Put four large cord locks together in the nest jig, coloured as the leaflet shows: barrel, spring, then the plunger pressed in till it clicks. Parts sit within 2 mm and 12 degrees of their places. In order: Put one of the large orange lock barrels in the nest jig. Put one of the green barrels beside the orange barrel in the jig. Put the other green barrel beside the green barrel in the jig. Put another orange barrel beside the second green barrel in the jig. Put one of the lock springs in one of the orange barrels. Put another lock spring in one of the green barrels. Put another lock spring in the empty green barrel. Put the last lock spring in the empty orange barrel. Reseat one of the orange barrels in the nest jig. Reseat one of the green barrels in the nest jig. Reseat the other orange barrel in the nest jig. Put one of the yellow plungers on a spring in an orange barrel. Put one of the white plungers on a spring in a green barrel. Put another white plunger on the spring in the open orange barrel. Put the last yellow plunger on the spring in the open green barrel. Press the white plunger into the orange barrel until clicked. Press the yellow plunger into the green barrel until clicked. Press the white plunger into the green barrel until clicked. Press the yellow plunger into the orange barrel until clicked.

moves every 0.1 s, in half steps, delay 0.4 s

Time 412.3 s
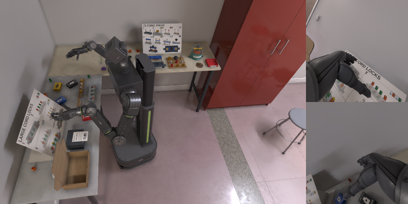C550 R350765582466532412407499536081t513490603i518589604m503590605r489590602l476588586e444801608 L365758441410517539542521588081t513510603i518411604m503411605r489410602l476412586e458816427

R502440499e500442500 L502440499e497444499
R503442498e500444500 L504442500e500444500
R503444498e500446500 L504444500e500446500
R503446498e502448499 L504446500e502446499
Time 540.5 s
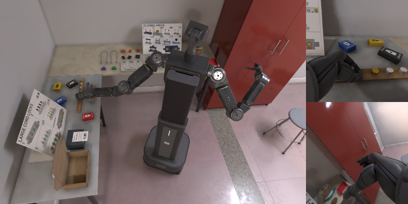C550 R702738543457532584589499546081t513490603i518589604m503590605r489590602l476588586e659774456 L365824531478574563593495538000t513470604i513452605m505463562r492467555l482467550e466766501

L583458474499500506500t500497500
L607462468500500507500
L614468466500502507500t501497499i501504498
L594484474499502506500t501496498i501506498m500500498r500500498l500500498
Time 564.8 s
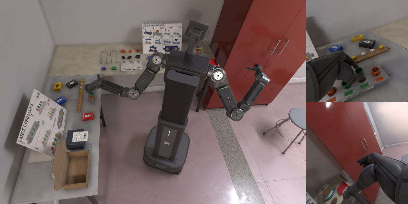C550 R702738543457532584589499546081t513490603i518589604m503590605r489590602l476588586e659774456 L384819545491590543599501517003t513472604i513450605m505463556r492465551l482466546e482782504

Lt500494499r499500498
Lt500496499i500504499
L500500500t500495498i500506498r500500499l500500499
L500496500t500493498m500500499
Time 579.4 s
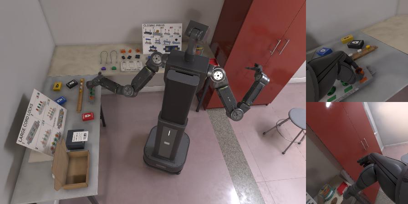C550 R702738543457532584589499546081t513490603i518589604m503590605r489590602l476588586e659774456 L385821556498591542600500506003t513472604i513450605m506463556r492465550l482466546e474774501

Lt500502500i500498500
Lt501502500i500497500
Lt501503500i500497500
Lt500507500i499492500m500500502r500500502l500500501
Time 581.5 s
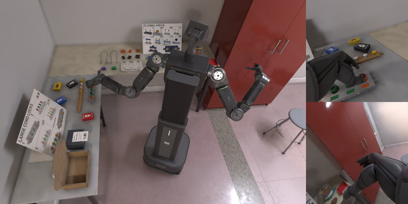C550 R702738543457532584589499546081t513490603i518589604m503590605r489590602l476588586e659774456 L383815554484587547596503526013t513479604i513443605m506463562r492466555l482467550e479780503

L475508478516454511500
L475510478516454511500e509520560
L475512478515454512500
L473514479516456514500
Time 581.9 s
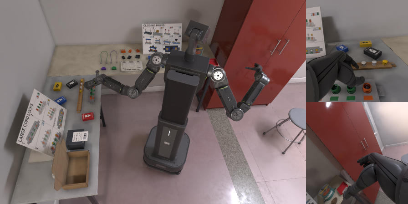C550 R702738543457532584589499546081t513490603i518589604m503590605r489590602l476588586e659774456 L379814550469581549588505548016t513481604i513441605m506463562r492466556l483467550e482784509

L474516481516454514500
L475518483516454511500
L476518484514460510500
L478518488509472506500
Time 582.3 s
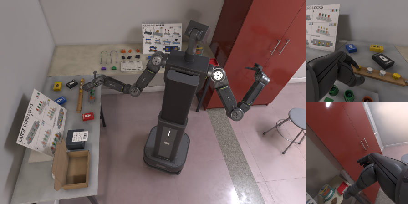C550 R702738543457532584589499546081t513490603i518589604m503590605r489590602l476588586e659774456 L373816546449573545570504571016t513481604i513441605m506463562r492466556l483467550e484788521

L482516490505484504500
L488514496
hold
L497504499
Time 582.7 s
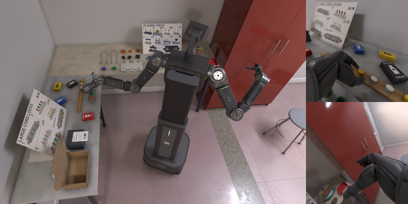C550 R702738543457532584589499546081t513490603i518589604m503590605r489590602l476588586e659774456 L368818542435566538551501586016t513481604i513441605m506463562r492466556l483467550e482788531

hold
hold
hold
hold
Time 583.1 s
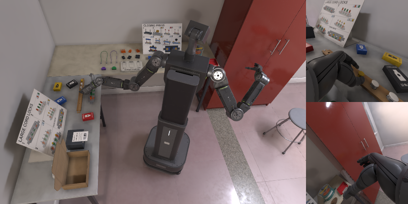C550 R702738543457532584589499546081t513490603i518589604m503590605r489590602l476588586e659774456 L366820541433565536547500588016t513481604i513441605m506463562r492466556l483467550e481787533

L494504501
L489508505501500502500
L489514505
L492516505t500498500i500503500
L497514502t500496500i500505500
L498510501i500505500
Lt500496500i500506500
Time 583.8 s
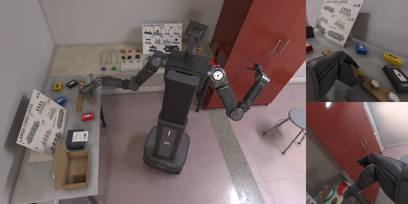C550 R702738543457532584589499546081t513490603i518589604m503590605r489590602l476588586e659774456 L365821542432564536547500588016t513481604i513441605m506463562r492466556l483467550e479785534

Lt500496500i501506500
Li501506500
Lt500497500i501506500
Lt500501500i500502499
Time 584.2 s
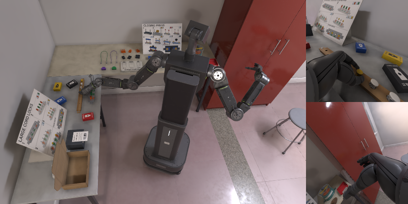C550 R702738543457532584589499546081t513490603i518589604m503590605r489590602l476588586e659774456 L364824542432564536547500588010t513477604i513446606m506463562r492466556l483467550e478785534

Lt500495499i500506498m500501499r500500499l500500499
Lm500500497r500500497l500500498
Lt501493498
Li501506498m500500497l500500498
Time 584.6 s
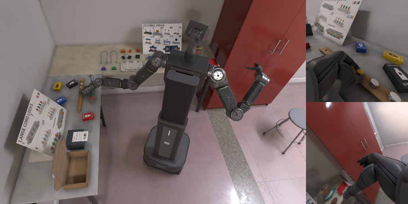C550 R702738543457532584589499546081t513490603i518589604m503590605r489590602l476588586e659774456 L364824542432564536547500588006t513475605i513451606m506463562r492466556l483467550e478785534

L502496499m500500497r500500498l500500498
L502490499r500500498
L502486499r500500498l500499498
L505480504499500498500
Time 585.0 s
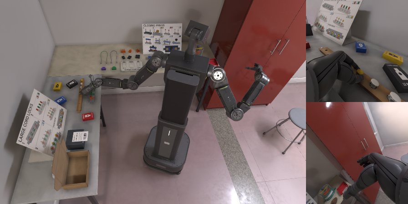C550 R702738543457532584589499546081t513490603i518589604m503590605r489590602l476588586e659774456 L364824542432564536547500588005t512474604i513451606m506463560r492466554l482467548e478785534

L513472509497502495500
L531462523494504490500m500500499r499499499
L555454539487510480500
L577454555483516473500t500494499e541522498
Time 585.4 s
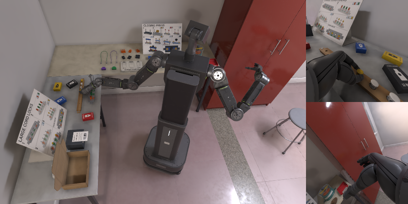C550 R702738543457532584589499546081t513490603i518589604m503590605r489590602l476588586e659774456 L364822542432564536547500588004t513474604i513452605m506463557r492466551l482467546e479785534

L591462566480518468500e540522501
L586476562484518470500
L566492548488512477500
L541504531493508485500
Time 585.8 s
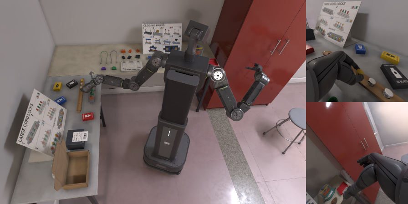C550 R702738543457532584589499546081t513490603i518589604m503590605r489590602l476588586e659774456 L370816546438570535549501587004t513474604i513452605m506463556r491465550l482466546e484788534

L521508518
L509508506
hold
hold
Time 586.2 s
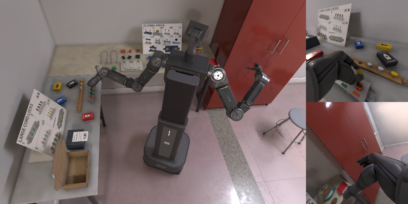C550 R702738543457532584589499546081t513490603i518589604m503590605r489590602l476588586e659774456 L384813555452582532556500583004t513474604i513452605m506463556r491465550l482466546e489791535

hold
hold
hold
hold
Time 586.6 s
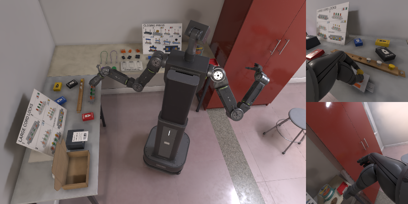C550 R702738543457532584589499546081t513490603i518589604m503590605r489590602l476588586e659774456 L385814556454583532558500582004t513474604i513452605m506463556r491465550l482466546e489791535

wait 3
L498504497502504503500
L497506495506508506500
L497508495506508506500
L499508498506504506500
L498508501507502507500
L499506503510500512500
L502506499516500521500
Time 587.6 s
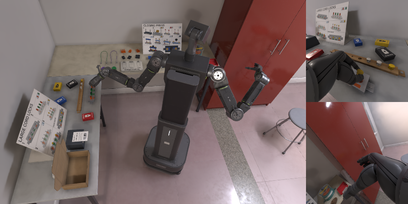C550 R702738543457532584589499546081t513490603i518589604m503590605r489590602l476588586e659774456 L385815556454582534559500581004t513474604i513452605m506463556r491465550l482466546e490791534

L505506497521500529500
L508508495524500530500
L510510494521502527500
L506510494513504518500
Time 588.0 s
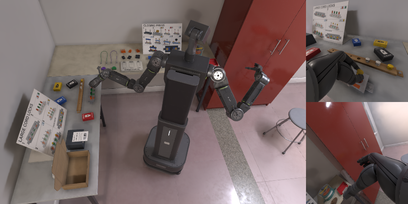C550 R702738543457532584589499546081t513490603i518589604m503590605r489590602l476588586e659774456 L385816556451578538561499580004t513474604i513452605m506463556r491465550l482466546e491792533

L504510495506508510500
L501508497502508503500
L499506498
hold
